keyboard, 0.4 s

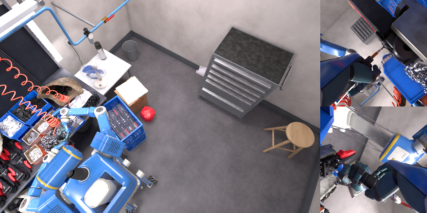R -835 1383 343, -57 22 -79, 81 0 -59, 33, tips 14 23 124, 20 71 125, 4 71 124. L -852 1440 396, -25 4 97, -97 -1 -25, 0, tips 35 -63 103, 20 -36 68, 5 -34 70. Base. Camera 1559, -1 91 42, 100 1 0

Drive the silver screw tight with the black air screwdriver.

R> x15
